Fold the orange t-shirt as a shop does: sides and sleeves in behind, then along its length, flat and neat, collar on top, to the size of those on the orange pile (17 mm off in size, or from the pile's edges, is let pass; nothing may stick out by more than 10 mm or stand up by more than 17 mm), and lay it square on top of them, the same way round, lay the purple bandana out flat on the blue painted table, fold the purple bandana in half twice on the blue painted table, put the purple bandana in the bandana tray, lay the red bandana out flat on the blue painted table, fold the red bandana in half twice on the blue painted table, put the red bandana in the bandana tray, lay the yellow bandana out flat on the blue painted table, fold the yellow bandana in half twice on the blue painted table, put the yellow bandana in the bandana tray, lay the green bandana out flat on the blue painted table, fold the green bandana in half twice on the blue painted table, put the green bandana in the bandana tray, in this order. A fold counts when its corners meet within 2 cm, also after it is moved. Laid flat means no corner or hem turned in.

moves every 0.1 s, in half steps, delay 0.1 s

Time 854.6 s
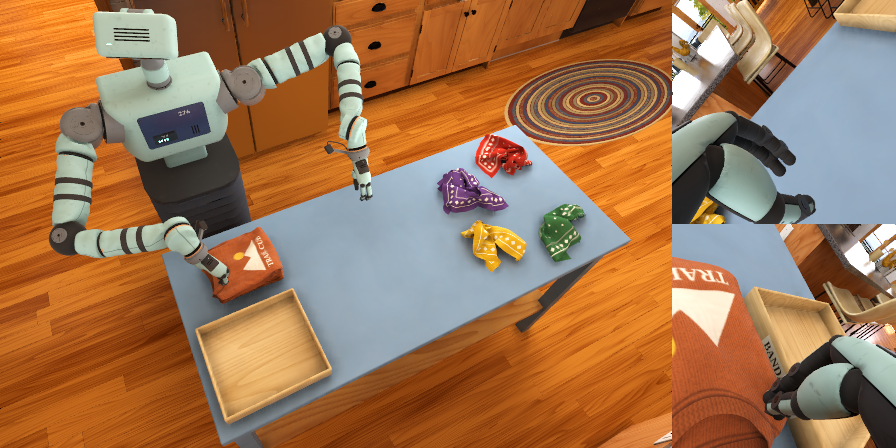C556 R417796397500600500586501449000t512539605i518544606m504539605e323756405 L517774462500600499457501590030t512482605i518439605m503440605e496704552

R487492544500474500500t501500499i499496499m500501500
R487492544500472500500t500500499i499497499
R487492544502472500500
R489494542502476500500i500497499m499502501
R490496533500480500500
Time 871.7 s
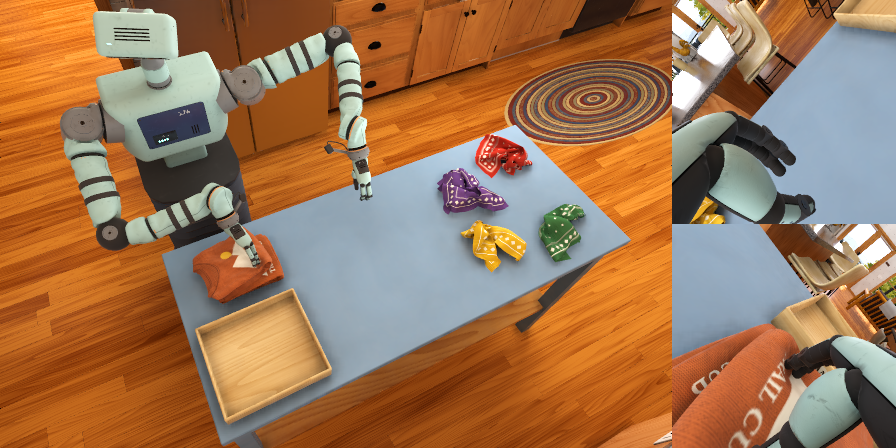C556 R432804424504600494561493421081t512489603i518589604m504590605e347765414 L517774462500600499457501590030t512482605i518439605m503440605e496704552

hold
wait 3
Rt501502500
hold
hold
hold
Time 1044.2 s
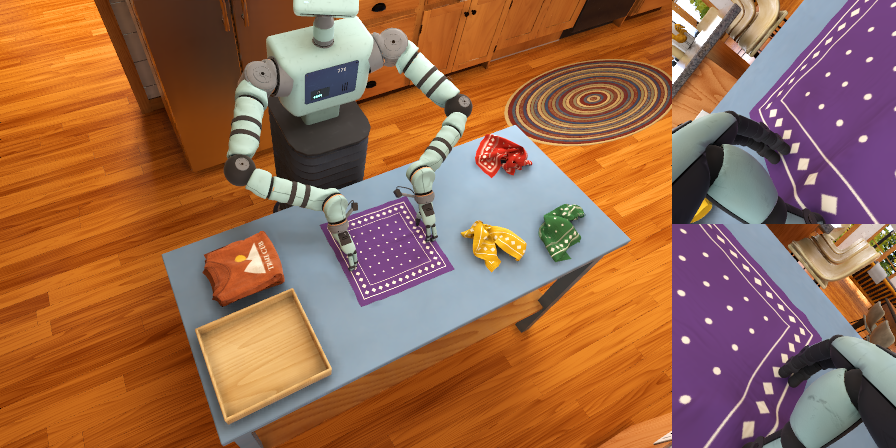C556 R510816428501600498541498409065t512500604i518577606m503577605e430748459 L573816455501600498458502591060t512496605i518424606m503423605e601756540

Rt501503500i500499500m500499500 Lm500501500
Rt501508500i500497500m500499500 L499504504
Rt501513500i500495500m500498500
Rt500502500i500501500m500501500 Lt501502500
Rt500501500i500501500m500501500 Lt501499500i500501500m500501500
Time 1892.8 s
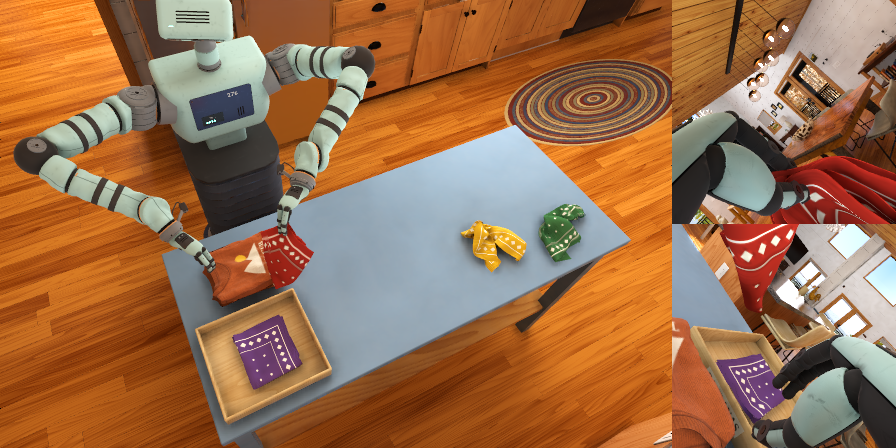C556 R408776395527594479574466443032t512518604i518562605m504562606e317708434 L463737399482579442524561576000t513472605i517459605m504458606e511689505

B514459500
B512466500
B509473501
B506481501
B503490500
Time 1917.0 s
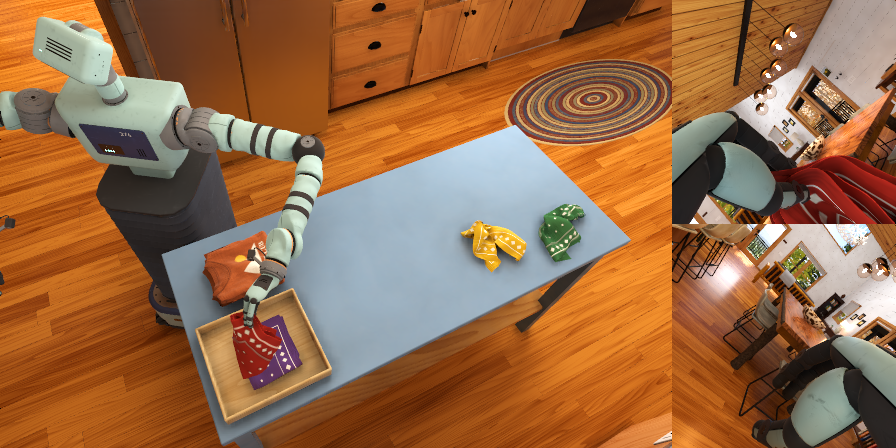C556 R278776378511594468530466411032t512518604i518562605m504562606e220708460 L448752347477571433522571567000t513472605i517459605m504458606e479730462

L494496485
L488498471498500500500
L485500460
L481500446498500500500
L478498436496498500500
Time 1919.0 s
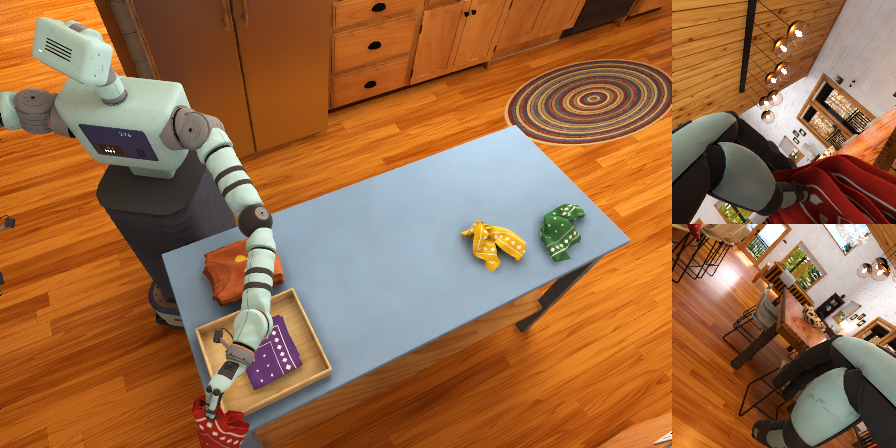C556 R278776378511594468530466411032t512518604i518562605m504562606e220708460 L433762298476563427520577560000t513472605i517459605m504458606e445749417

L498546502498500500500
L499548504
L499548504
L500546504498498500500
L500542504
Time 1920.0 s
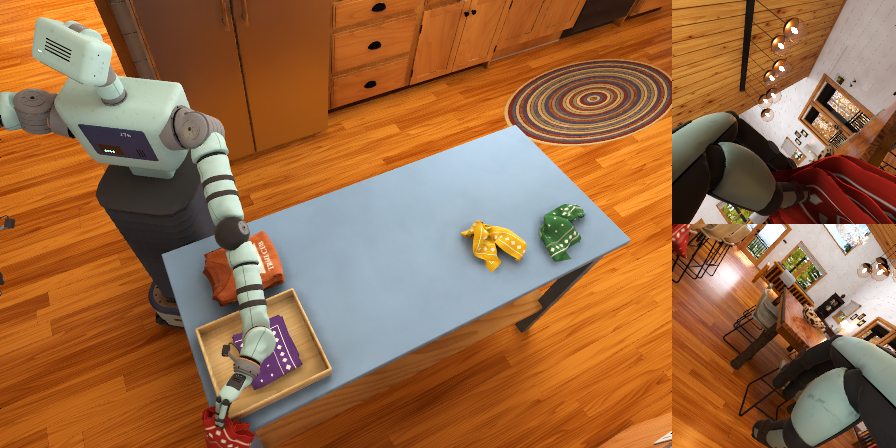C556 R277776378511594468530466411032t512518604i518562605m504562606e220708460 L433786299475561425519579558000t513472605i517459605m504458606e430755411

L510514533
L511512539502500500500
L511510541
L509508541502500500500e529532541
L511508541e527526539
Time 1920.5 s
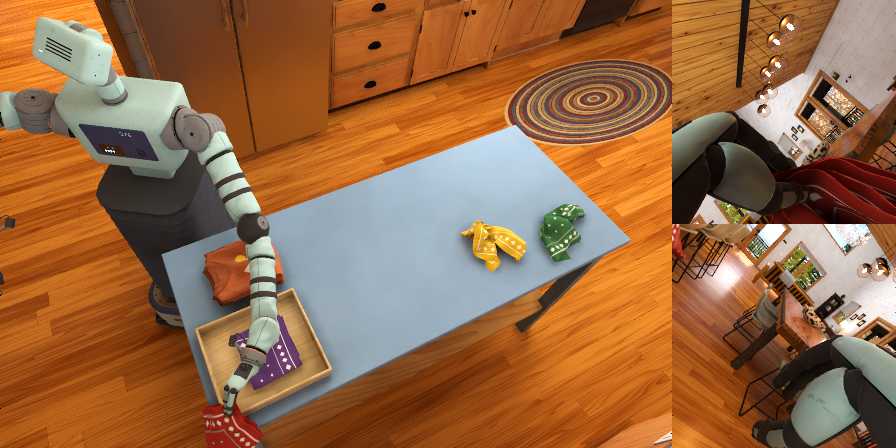C556 R278776378511594468530466411032t512518604i518562605m504562606e220708460 L436790308476564427520577561000t513472605i517459605m504458606e441766422

L511508541502500500500e531518538
L513508543504500498500e533514540
L514506547506502497500
L514506551506502499500
L514506549504500500500
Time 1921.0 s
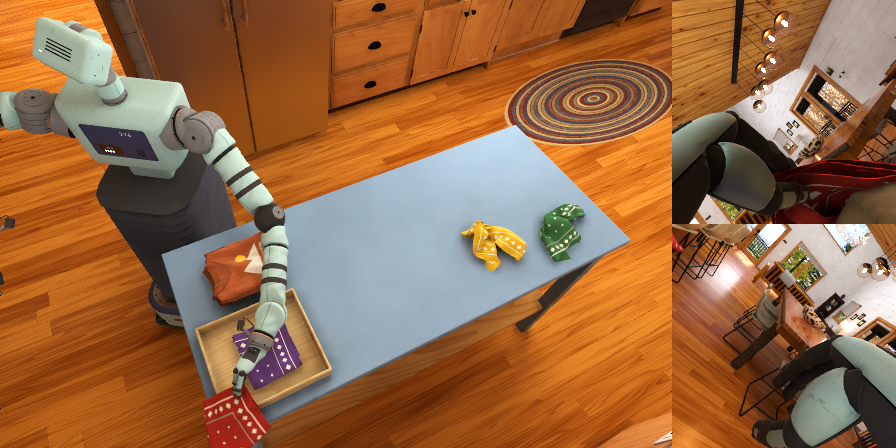C556 R278776378511594468530466411032t512518604i518562605m504562606e220708460 L440794319477567429521574564000t513472605i517459605m504458606e451771435

L513504543504500500500
L508502533504500500500
L505500524
L503498512
L500496504500502500500
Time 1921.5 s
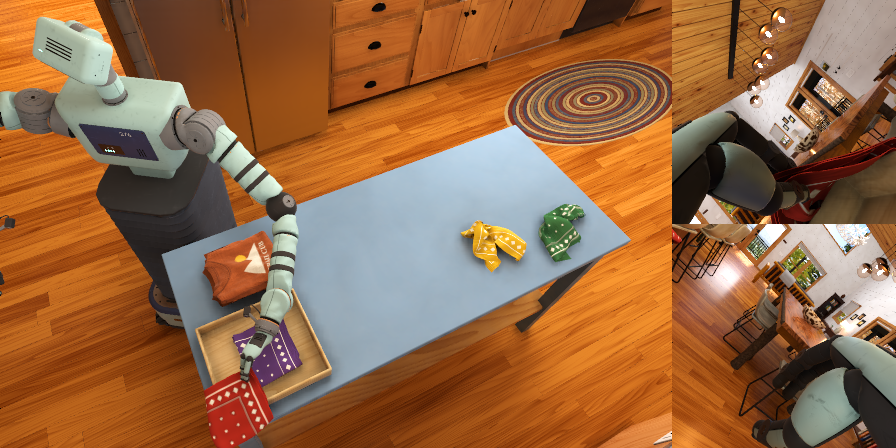C556 R278776378511594468530466411032t512518604i518562605m504562606e220708460 L443795328478569431521572566000t513472605i517459605m504458606e458771445

hold
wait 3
L498496500
hold
hold
L498498502
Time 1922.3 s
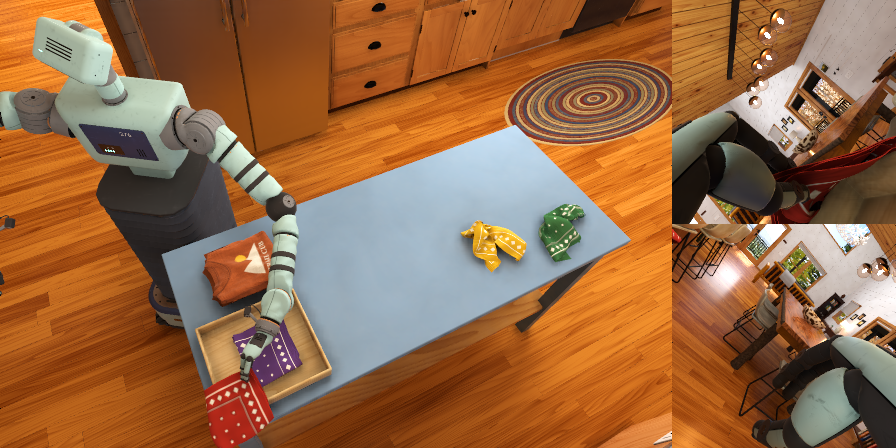C556 R278776378511594468530466411032t512518604i518562605m504562606e220708460 L442795328477569431522572566000t513472605i517459605m504459606e458771444

hold
hold
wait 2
L501496508
L504496514502500500500
L507498523
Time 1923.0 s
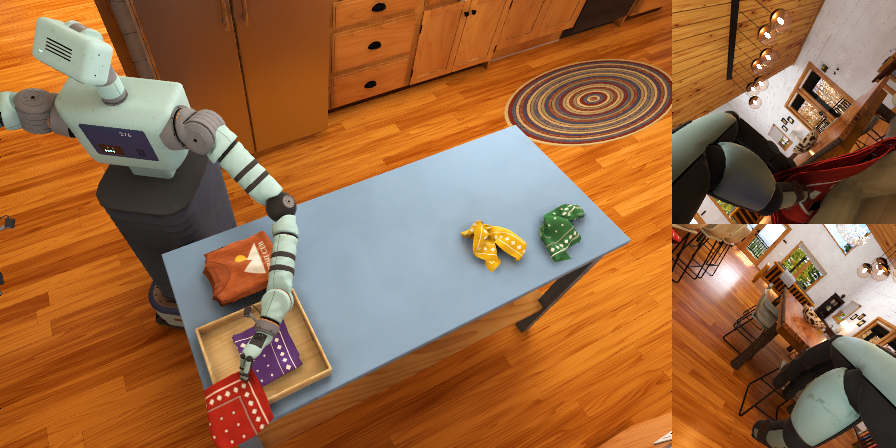C556 R278776378511594468530466411032t512518604i518562605m504562606e220708460 L442795328477569432522572566000t513472605i517459605m504459606e459771445

L508502531504500500500
L511502539506500497500
L513502543506500497500
L514502545504500500500
L514502545506500499500
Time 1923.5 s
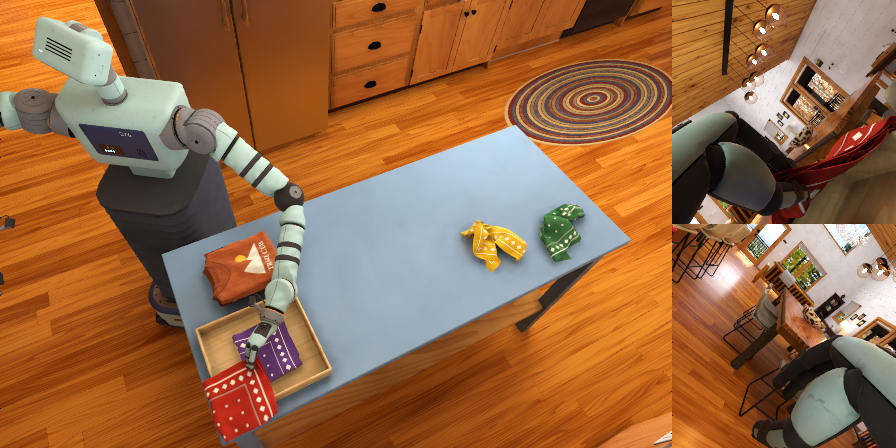C556 R278776378511594468530466411032t512518604i518562605m504562606e220708460 L445797337479572434523569569000t513472605i517459605m504459606e465768452

L511502543506500497500
L511502539506500497500
L510502533
L508502531504502500500
L508502529506500497500
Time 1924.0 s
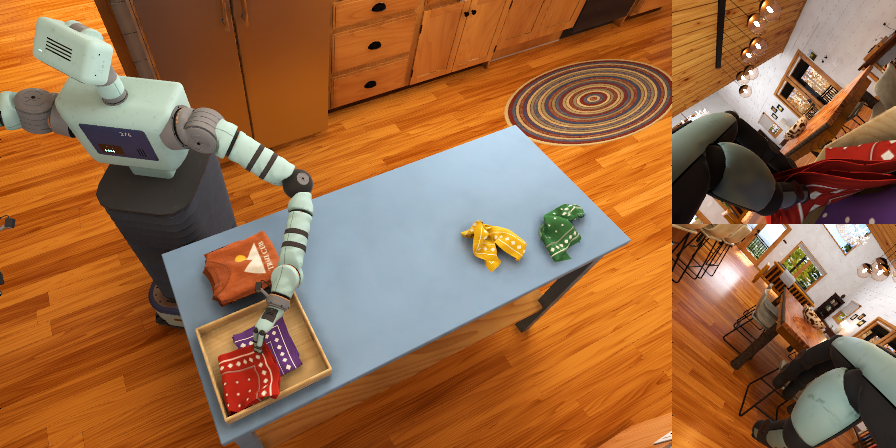C556 R278776378511594468530466411032t512518604i518562605m504562606e220708460 L449798348480576438523565572000t513472605i517459605m504458606e470764462

L508500529506500497500
L510500529506500499500
L508502529506500499500
L507502527508500497500
L507502527508500497500
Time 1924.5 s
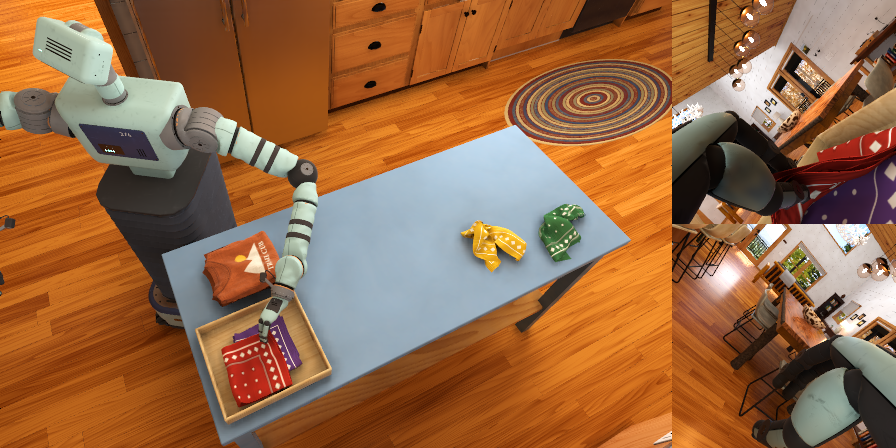C556 R278776378511594468530466411032t512518604i518562605m504562606e220708460 L451800355481579442524561576000t513472605i517459605m504459606e474759467

L507502527506502497500
L507502525506502499500
L507504527508500499500
L508506529508500497500
L510506529508500497500
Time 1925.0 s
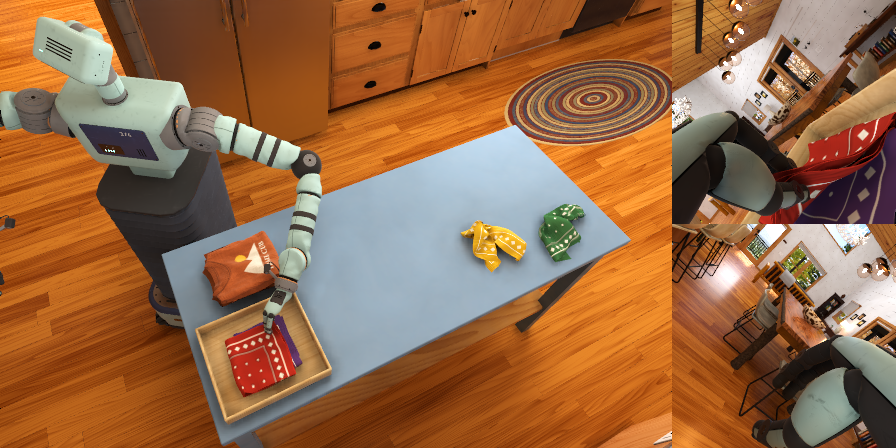C556 R278776378511594468530466411032t512518604i518562605m504562606e220708460 L454802363483584448526555580000t513472605i517459605m504459606e477753471

L510506529508500497500
L508506529510500497500
L508508529510500497500
L507506525508500497500
L505504522506500497500
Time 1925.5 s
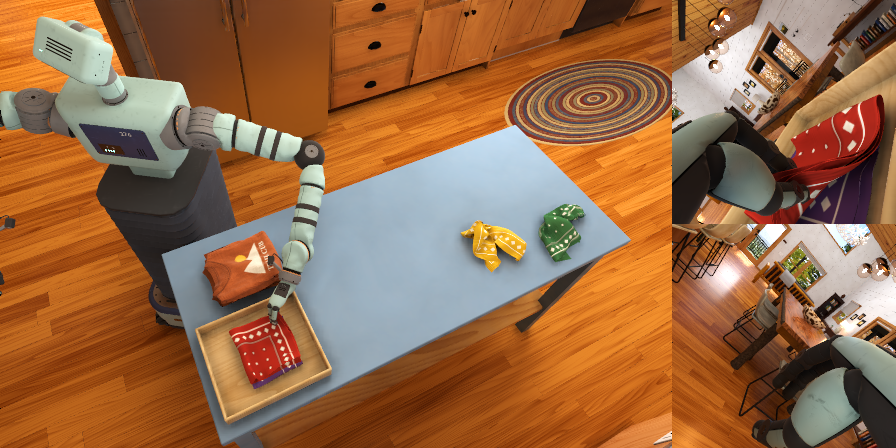C556 R278776378511594468530466411032t512518604i518562605m504562606e220708460 L456805370485588455527547584000t513472605i517459605m504459606e479747475

L504502516504500500500
L503502512504500500500
hold
hold
hold
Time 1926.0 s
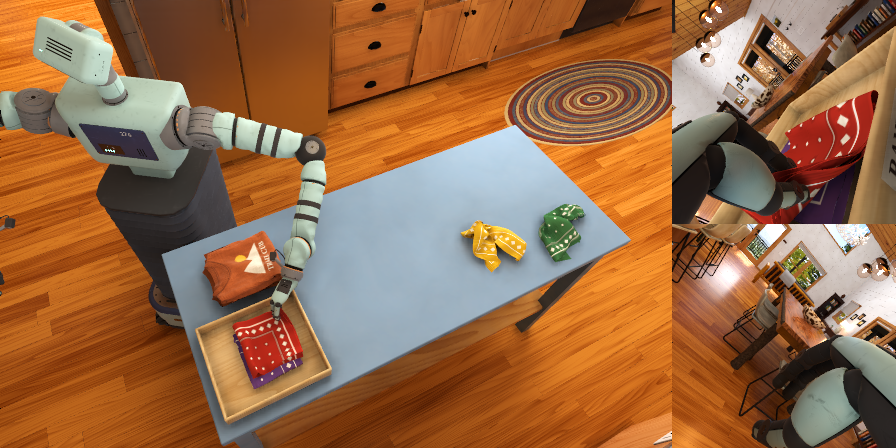C556 R278776378511594468530466411032t512518604i518562605m504562606e220708460 L458806374486590459528543586000t513472605i517459605m504458606e479744476

L501502506
L501508510
L501508508
L501504506498500500500t502479492
L498500502t501484494i499508496m499503497
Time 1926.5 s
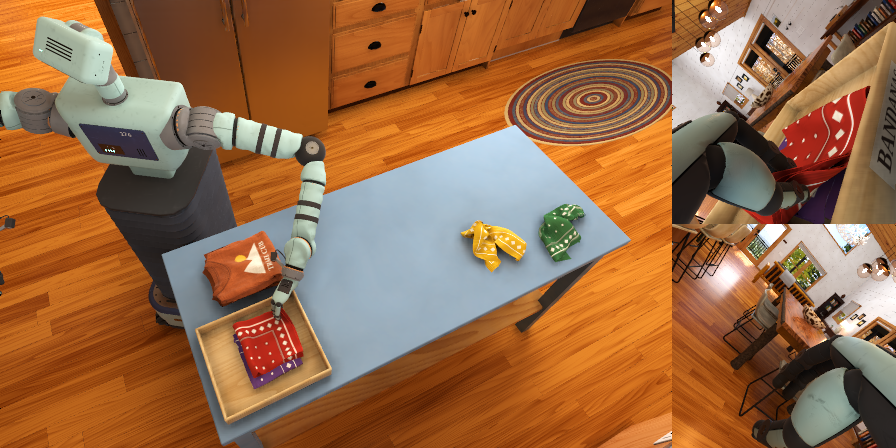C556 R278776378511594468530466411032t512518604i518562605m504562606e220708460 L458808375486590458528544586000t513472605i517459605m504458606e479746477

L498496500t500494498i500495501m499495499
L498492498t500501499i500490500m499491499
Lt500497500i501495500m500495500
L498494502t500504500i501490499m500492500
L500494504t500508500i501491500m500491500
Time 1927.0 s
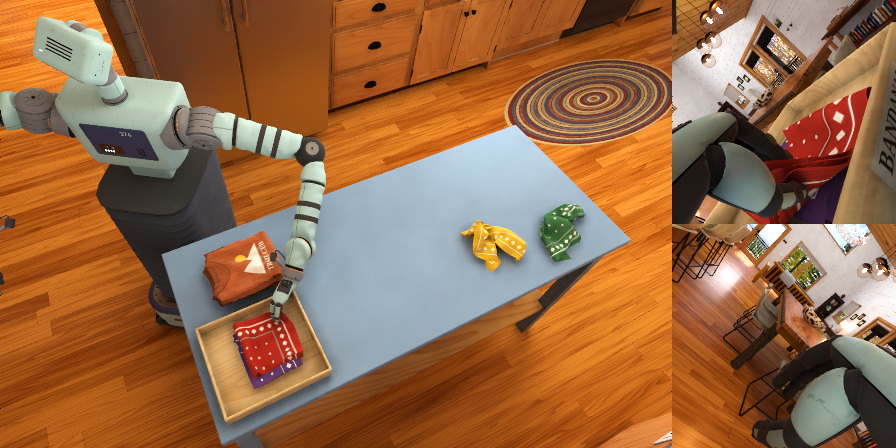C556 R278776378511594468530466411032t512518604i518562605m504562606e220708460 L458808375486590458528544585006t513470604i517452605m503452605e479747477

L501494506t500508500i500492500m500492500
L501494508t500502500i500499500m500499500
L501494508t500504500i500497500m500497500
L501492506t500505500i500495500m500495500
L501492508
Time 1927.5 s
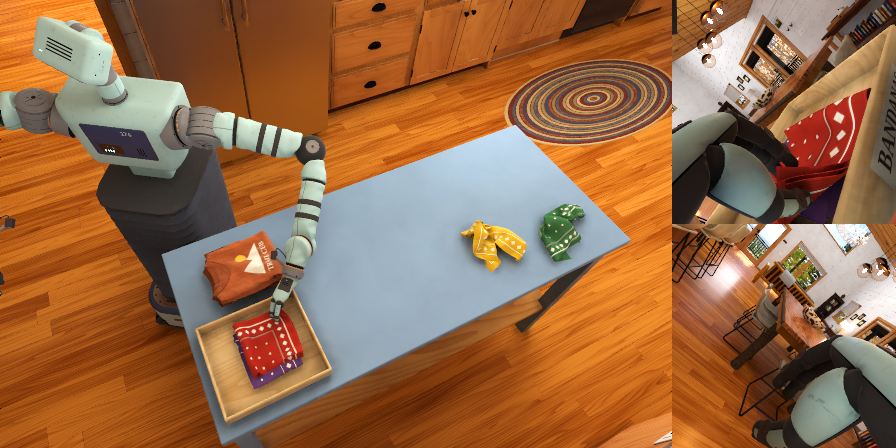C556 R278776378511594468530466411032t512518604i518562605m504562606e220708460 L458807376486590458528544585020t512477604i518444605m503444605e479746478

L501492508t500502500i500499500m500498500
L501490508t500505500i500496500m500496500
L501490508
L501488508
L501486508
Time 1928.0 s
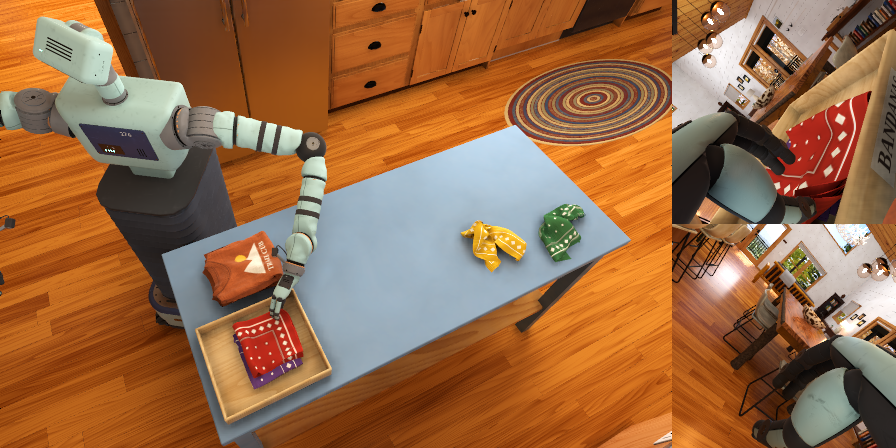C556 R278776378511594468530466411032t512518604i518562605m504562606e220708460 L459806378486590458528544585034t512484604i518437605m503437605e479745480

L501484510
L501482512
L504480514
L504478516
L504476518
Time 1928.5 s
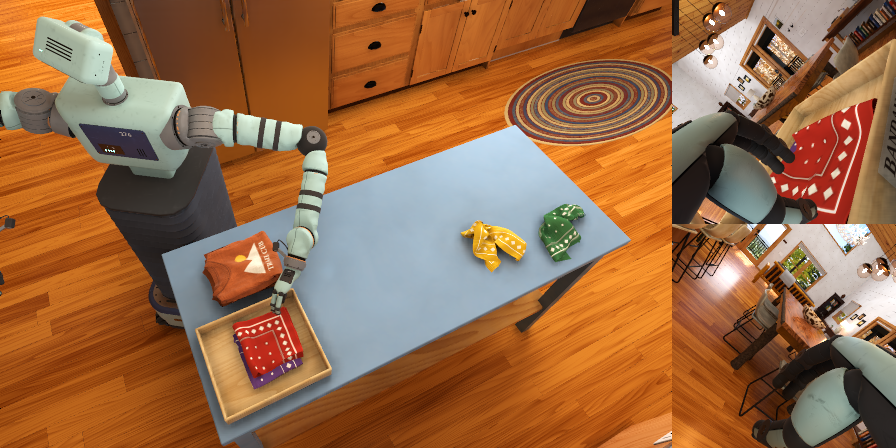C556 R278776378511594468530466411032t512518604i518562605m504562606e220708460 L460801380486590458528544585036t512485604i518437605m503436605e480741483

L504476518
L504476516
L502474514
L501472512
L501472512502500500500
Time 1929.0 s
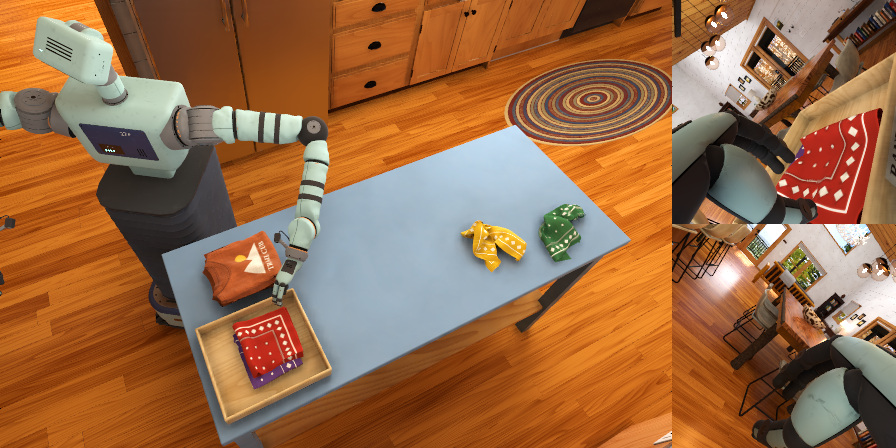C556 R278776378511594468530466411032t512518604i518562605m504562606e220708459 L461795384486590458528544585036t512485604i518437605m503436605e481736487

L501470510504500498500
L501470510504500498500
L501470508506500497500
L501468508508500497500
L501466508508500497500
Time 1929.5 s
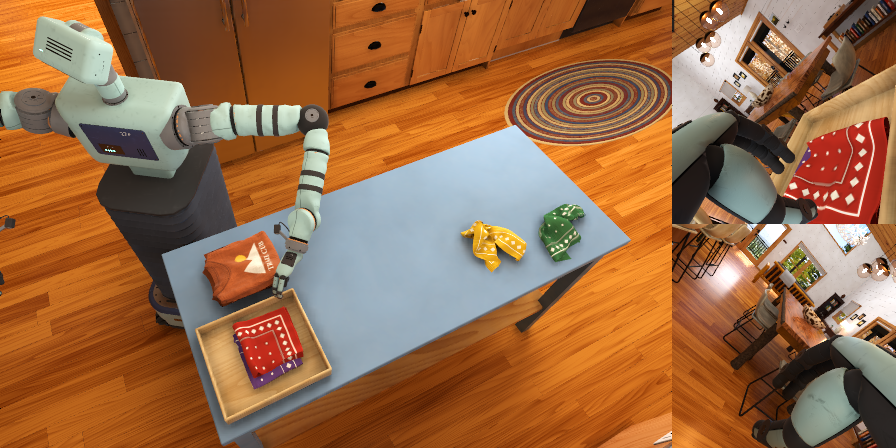C556 R278776378511594468530466411032t512518604i518562605m503562606e220708459 L462788386488592462528540587036t512485604i518437605m503436605e481725487

L501464506508500497500e495456493
L499464504510502499500e496466497
L497466504510502499500e496482502
L499478504506500497500e499496506
Le500504504
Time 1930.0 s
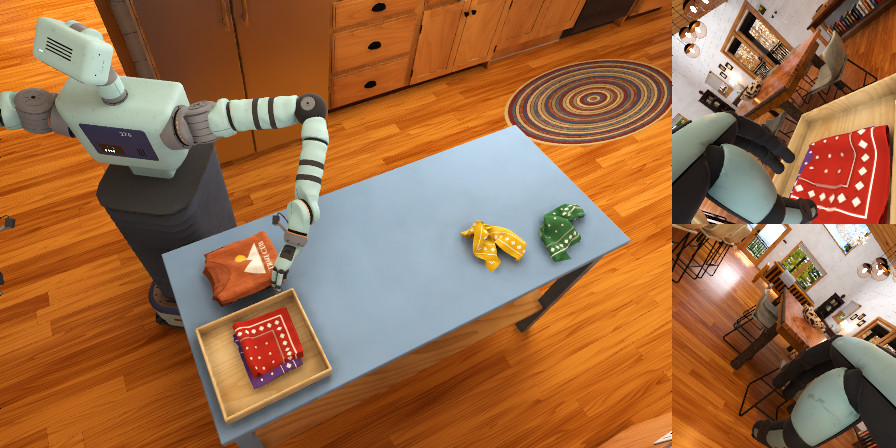C556 R278776378511594468530466411032t512518604i518562605m504562606e220708459 L462780388490595470530531590036t512485604i518437605m503436605e479715487

L500496502
hold
B500500501
B498503507
B494507519
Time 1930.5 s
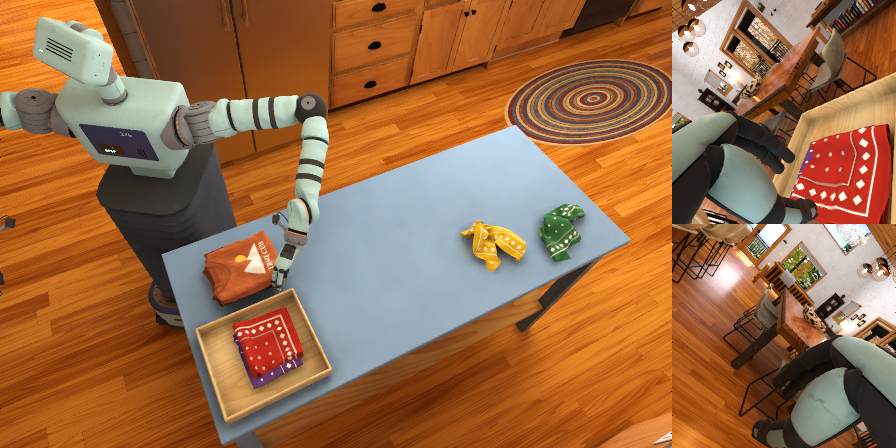C556 R278776378511594468530466411032t512518604i518562605m504562606e220708459 L462779388491595470530531590036t512485604i518437605m503436605e480715487

B491512532
B487516544
B483520555
B481523564
B480525569
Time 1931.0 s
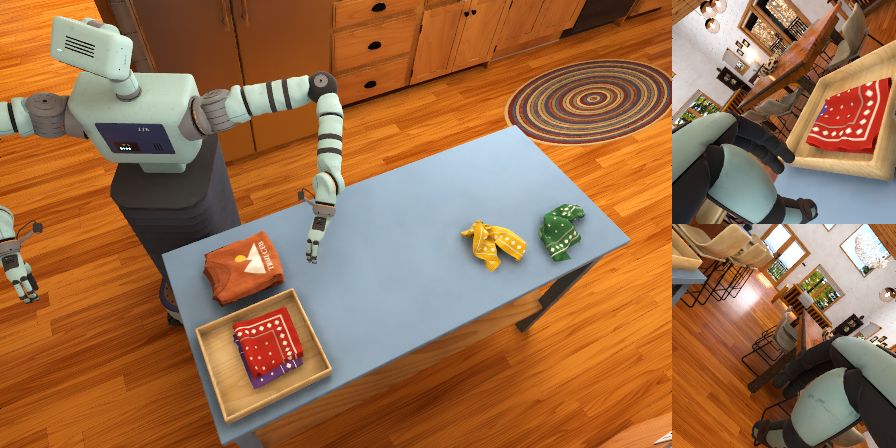C556 R307776375516594470544466417032t512518604i518562605m504562606e234708448 L487779414495595469515531594036t512485604i518437605m503436605e487715511

B478526572
B478526573
B479525571
B480523567
B482521560
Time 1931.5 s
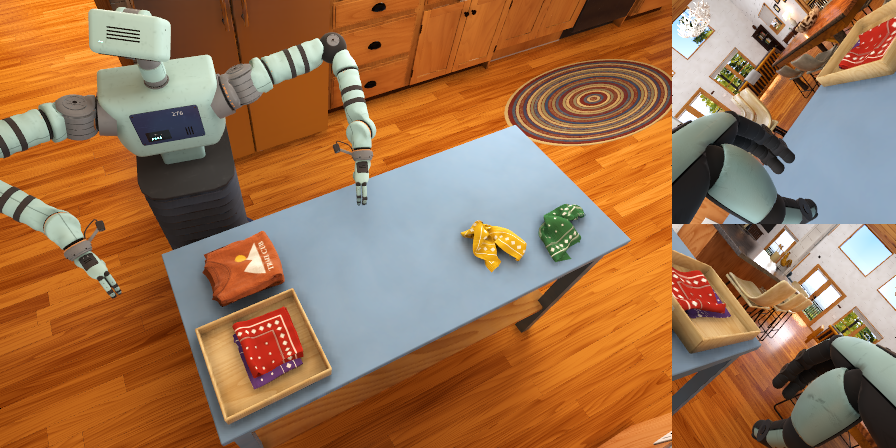C556 R352776379523594475563466430032t512518604i518562605m504562606e266708430 L517780461503595469491531595036t512485604i518437605m503436605e493715560

B485518550
B489514538
B492510526
B496505513
B499503503
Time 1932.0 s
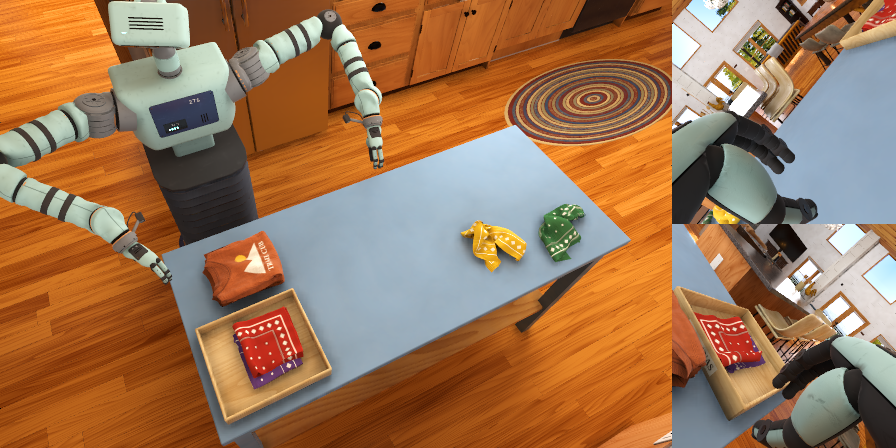C556 R383776389527594479575466443032t512518604i518562605m504562606e289708424 L531780499509595470474531591036t512485604i518437605m503436605e490715591

B501506499
B501513499
B502520499
B502527500
B502533500
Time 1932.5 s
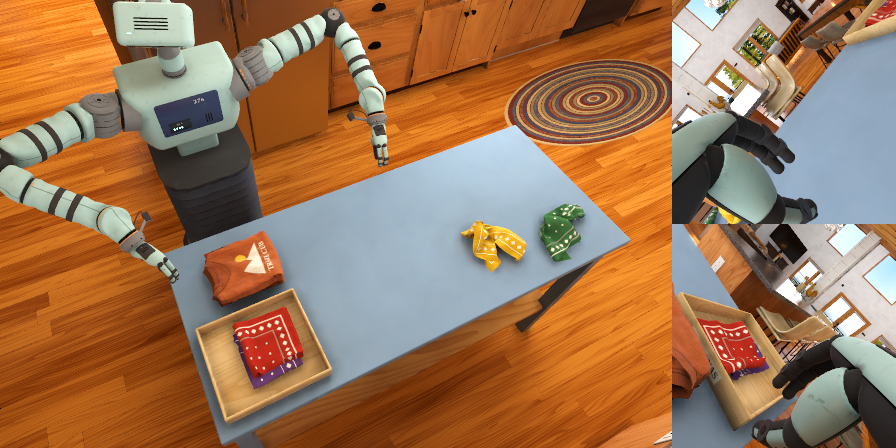C556 R388777390528594479574466443032t512518604i518562605m504562606e295708425 L536779501509595470475531592036t512485604i518437605m503436605e494715593

B502538500
B502543499
B503548499
B503553500
B503557500
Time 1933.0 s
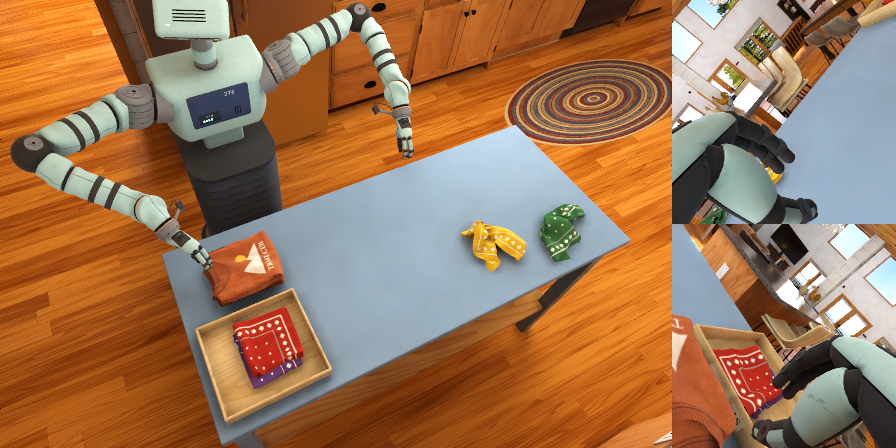C556 R410776400527594479574466443032t512518604i518562605m504562606e315708434 L558779511509595470475531592036t512485604i518437605m503436605e515715602

B503560500
B504563500
B504567500
B504569499
B504570499
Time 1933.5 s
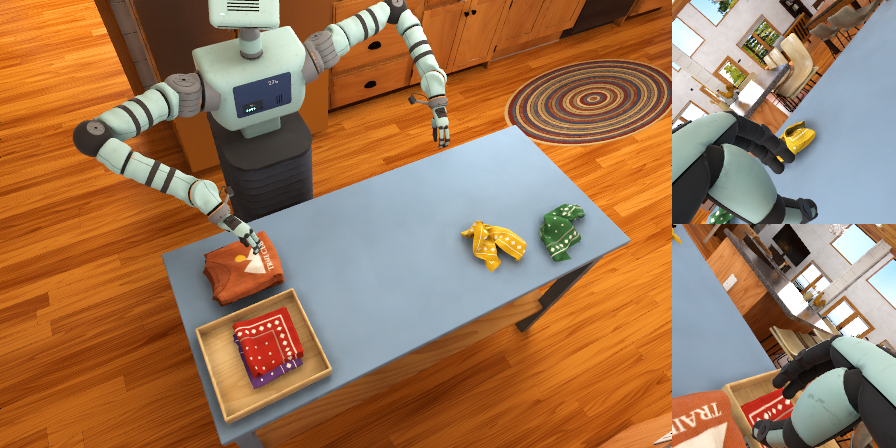C556 R443776414527594479574466443032t512518604i518562605m504562606e346708448 L590779525509595470475531592036t512485604i518437605m503436605e546715616

B504571500
B504571500
B504571500
B504570500
B504569500
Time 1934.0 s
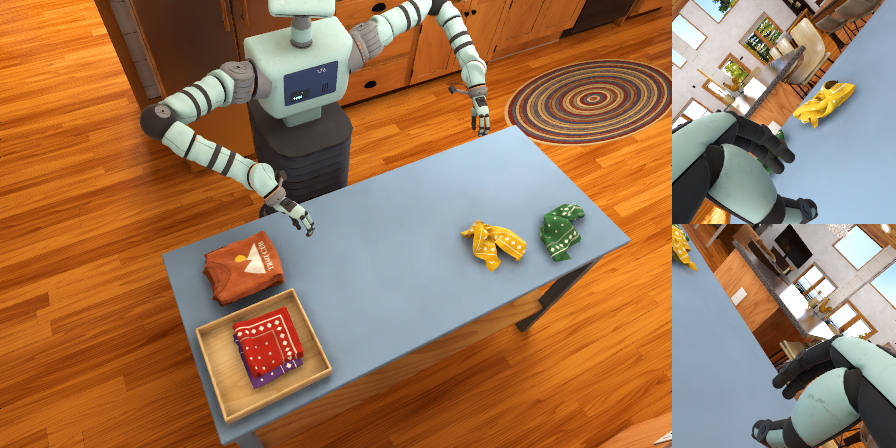C556 R479776430527594479574466443032t512518604i518562605m504562606e382708464 L627779540508595470475531592036t512485604i518437605m503436605e583715631

B504567499
B504564499
B503561500
B503558500
B503554500
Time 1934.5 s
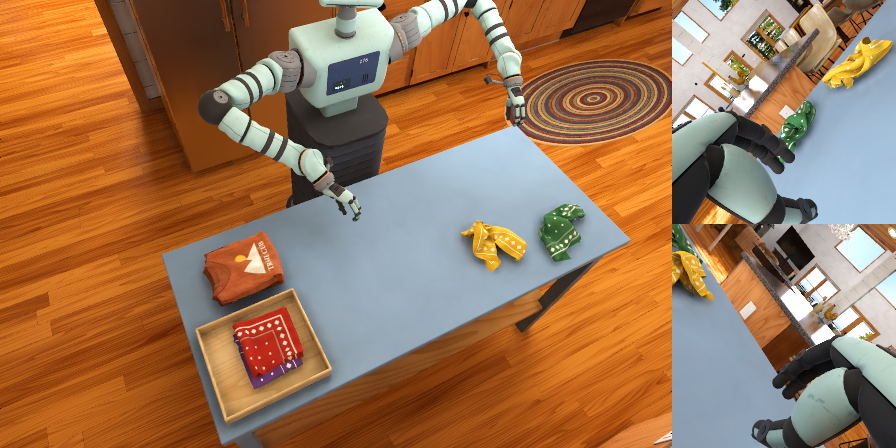C556 R513776444527594479574466442032t512518604i518562605m504562606e416708478 L660780554508595470475531592036t512485604i518437605m503436605e616715646

B503550500
B503544500
B502539499
B502534499
B502528500
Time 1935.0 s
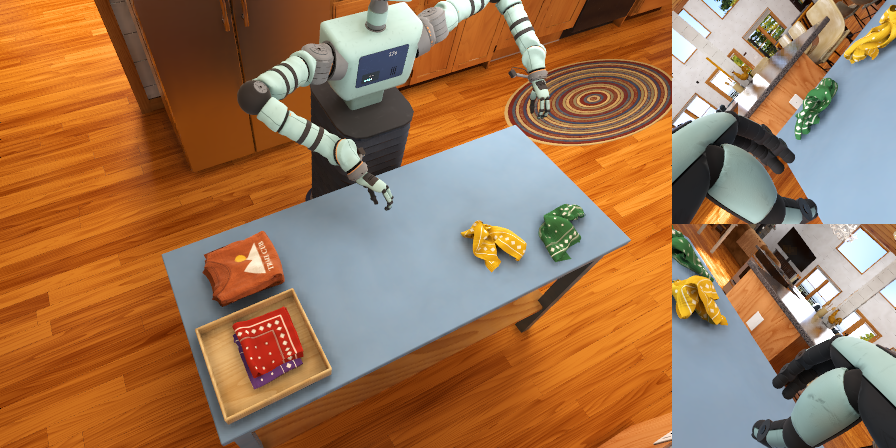C556 R536776454527594479574466442032t512518604i518562605m504562606e440708489 L684780564508595470475531592036t512485604i518437605m503436605e641715656

B501521500
B501515500
B501509500
hold
hold
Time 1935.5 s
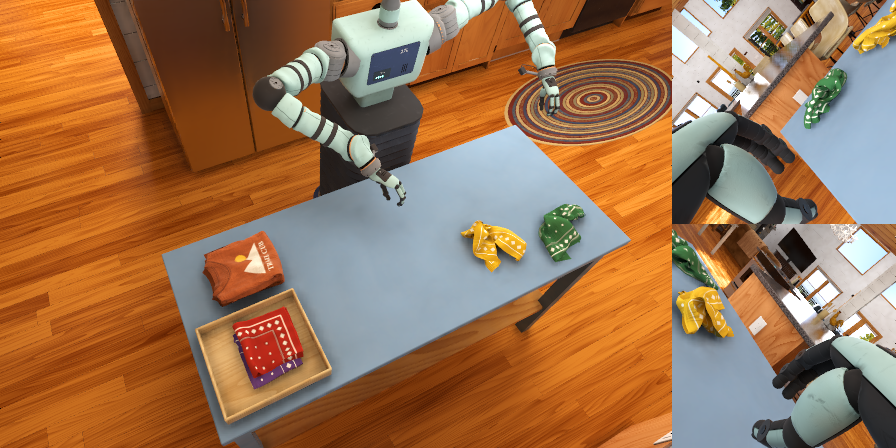C556 R544776458527594479574466442032t512518604i518562605m504562606e450708493 L692780567508595470475531592036t512485604i518437605m503436605e651715660

hold
hold
hold
hold
hold
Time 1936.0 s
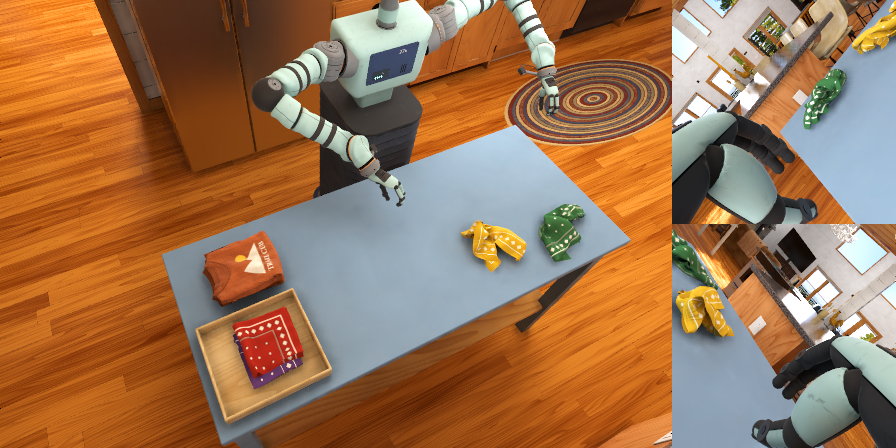C556 R543776457527594479574466442032t512518604i518562605m504562606e450708493 L691779567508595470475531592036t512485604i518437605m503436605e651715660

hold
hold
hold
hold
L498498498496498502500
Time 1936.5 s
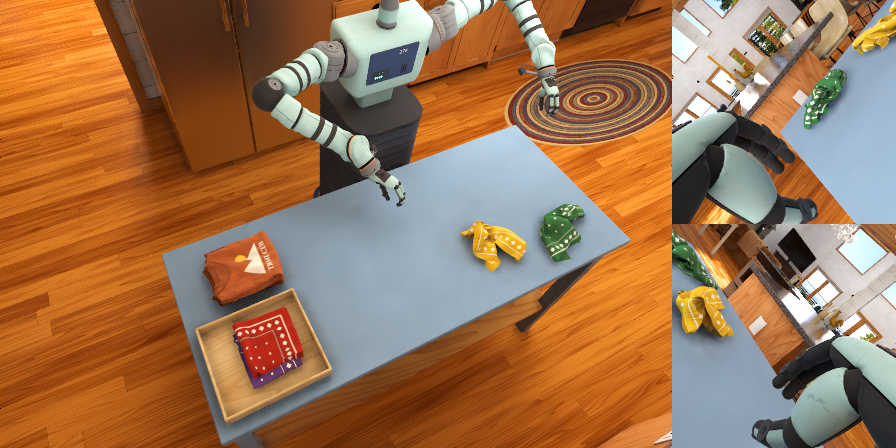C556 R543776457527594479574466442032t512518604i518562605m504562606e450708493 L691779567508595470475531592036t512485604i518437605m503436605e651715660

L495500495494498503500
L495500491492498503500
L494500487489496505500
L492502483487496508500
L489502479485496510500
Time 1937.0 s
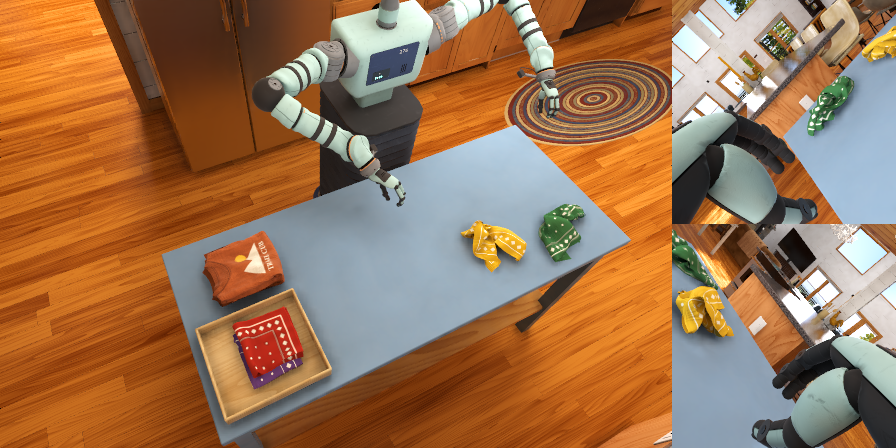C556 R543776457527594479574466442032t512518604i518562605m504562606e450708493 L691780564505593463471537588036t512485604i518437605m503436605e651719660

L487504473483494510500
L484506466481494512500
L480508456482496514500
L475510449482496516500
L469510441480498519500
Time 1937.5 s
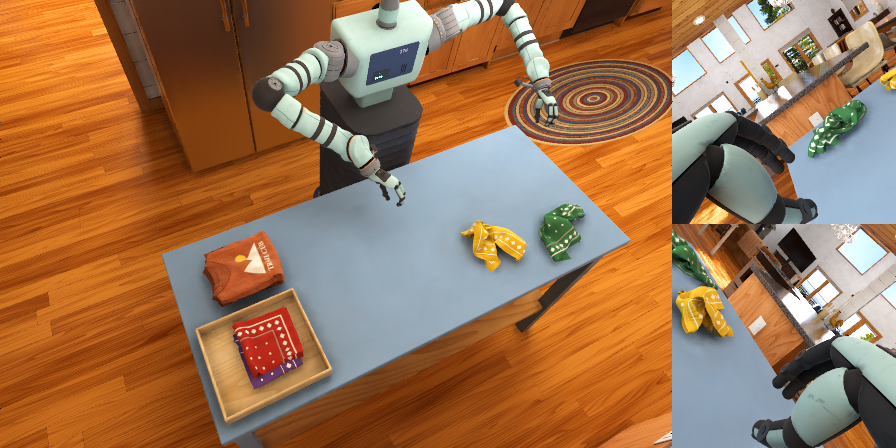C556 R543776457527594479574466442032t512518604i518562605m504562606e450708493 L686783553497586449462547580036t512485604i518437605m503436605e654729658

L462508434480500521500
L454508425482500520500
L445506416485502522500
L435504411489506522500e524542437
L426502408492510519500e524538431
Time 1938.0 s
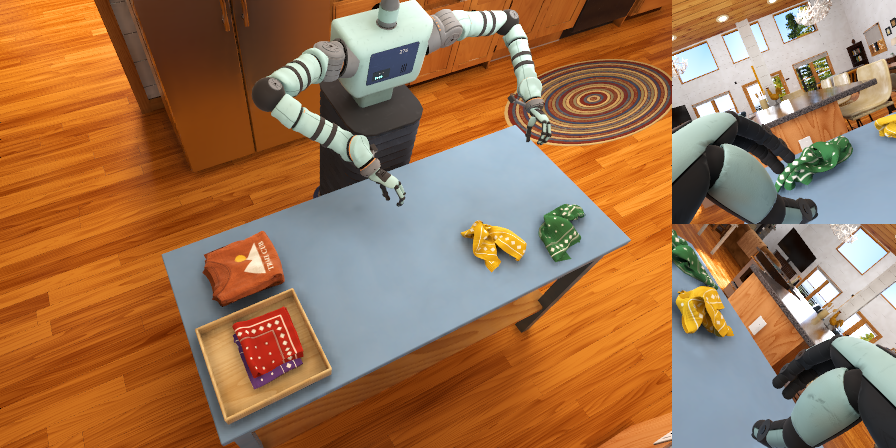C556 R543776457527594479574466442032t512518604i518562605m504562606e450708493 L674786532480574436452550572036t512485604i518437605m503436605e659742647

L416498406494512519500e524530418
L408494407498514516500e525516410
L400492412502518514500e522506405
L395490418505520509500e520496401
L392488427511522505500e515484397
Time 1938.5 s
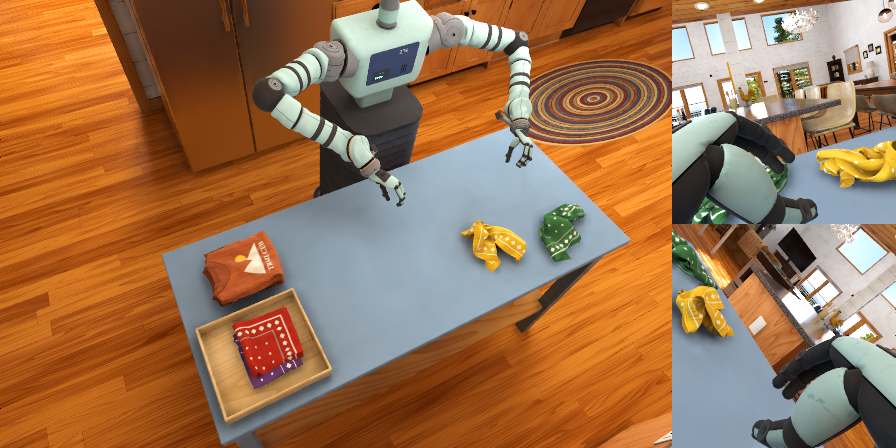C556 R543776457527594479574466442032t512518604i518562605m504562606e450708493 L648786506460568438455544578036t512485604i518437605m503436605e665749625

L396490440514522498500e512468400
L401490452515522494500
L411492465517522490500
L424494475518520484500
L438496486519518477500e492428418
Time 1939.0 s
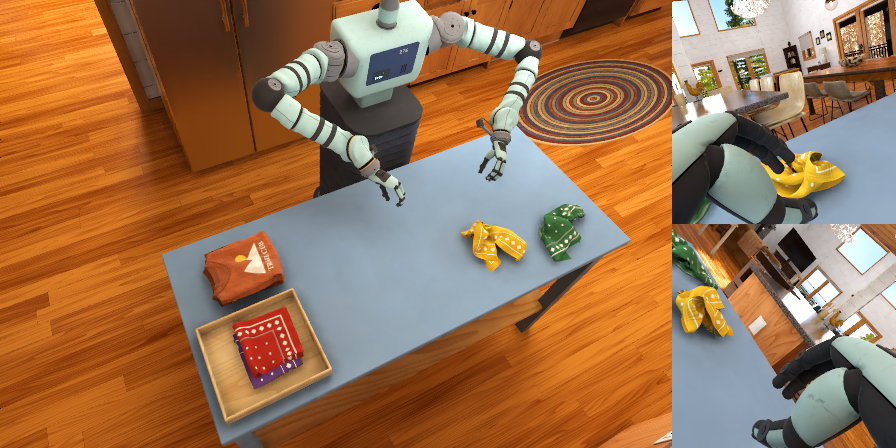C556 R543776457527594479574466442032t512518604i518562605m504562606e450708493 L621785492454578457474534590036t512485604i518437605m503436605e668741598

L453496494519516475500e487418425
L469496498519514473500
L484494502519510471500
L497492506517508472500e476424457
L507490509515506472500e473424461
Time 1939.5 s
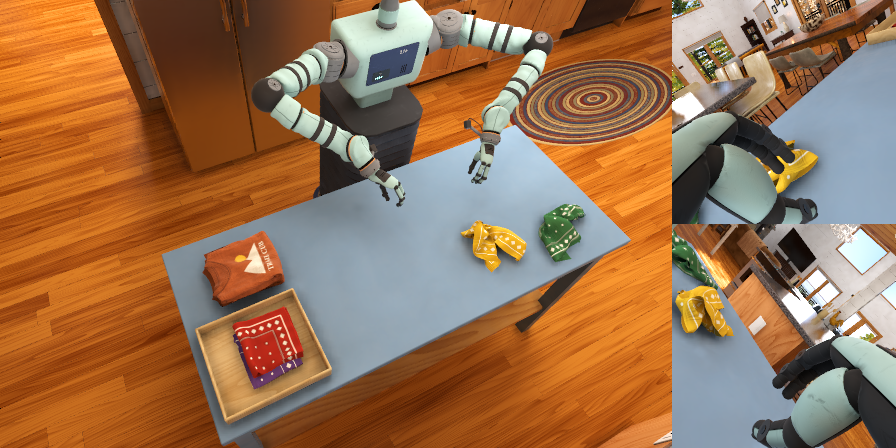C556 R543776457527594479574466442032t512518604i518562605m504562606e450708493 L613785491471593477493521597036t512485604i518437605m503436605e664722581

L513488508513502474500e474432469
L519488510513500476500e475440479
L521486509511500478500e476444483
L521488509508500481500e478456487
L519486508506498485500e483468490
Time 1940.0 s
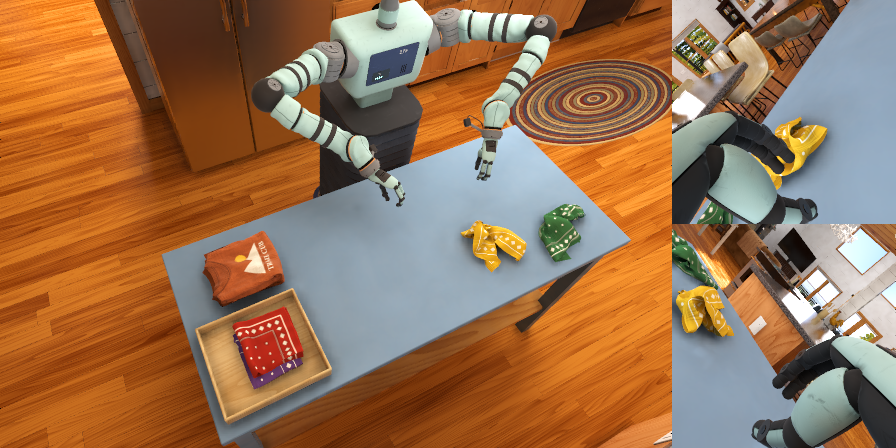C556 R543776457527594479574466442032t512518604i518562605m504562606e450708493 L618783494492599489498511599036t512485604i518437605m503436605e658704574

L515488506504498487500e485476490
L509490505
L502494504501500496500
hold
L500498502
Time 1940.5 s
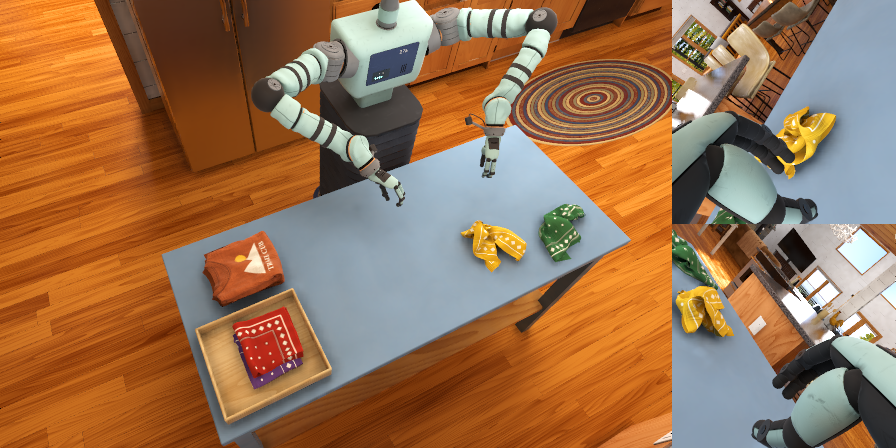C556 R543776457527594479574466442032t512518604i518562605m504562606e450708493 L621781495500600491498509600036t512485604i518437605m503436605e655698573

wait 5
L500498504
hold
hold
R504498503t500498500i500501500m500502500
R510498503500498502500i500502500
R519500504502498504500t500498500
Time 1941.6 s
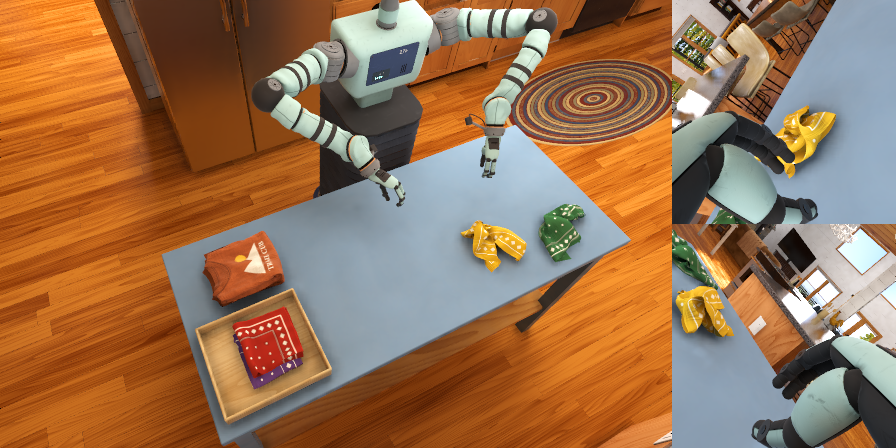C556 R544776457527594479574466442032t512517604i518562605m503562606e450708493 L622781495500600492498508600036t512485604i518437605m503436605e655698573

R525502505503496506500
R533504506503496506500
R539506507505496507500
R545506508505494509500
R547506508505494509500
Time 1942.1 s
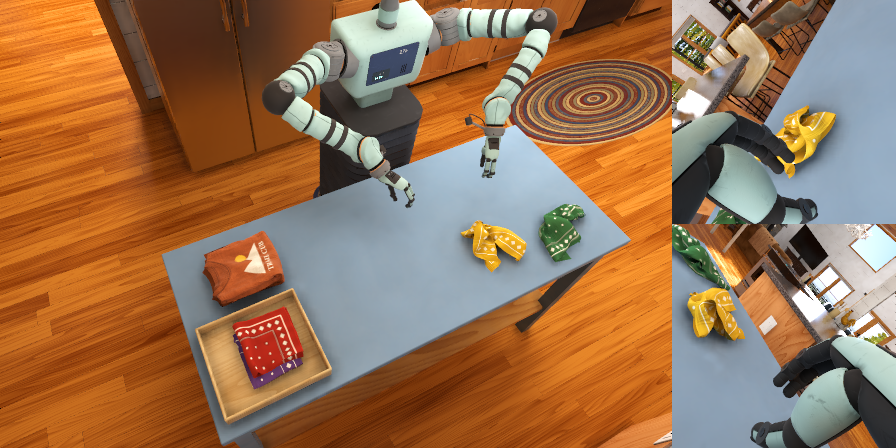C556 R551778458523596483578472444035t512516604i518564605m503564606e459706489 L622781495501600492498508600036t512485604i518437605m503436605e655698573

R549506508505494509500
R549506508505492507500
R549506508505492507500e575482491
R547506506505494509500
R543506507505494509500
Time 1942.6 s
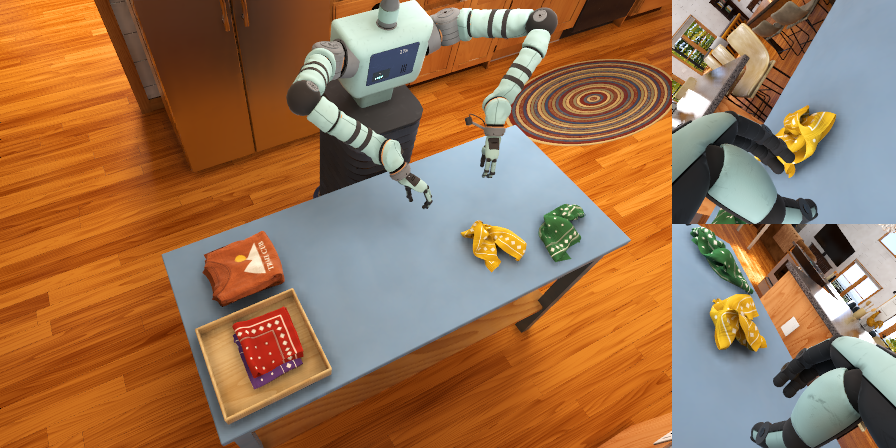C556 R565781460515598490584482448035t512516604i518564605m503564606e477702485 L622781495501600492498508600036t512485604i518437605m503436605e655698573

R541506507505494507500
R535504506503496506500
R527502505503498506500
R519500504502498504500
R511500505
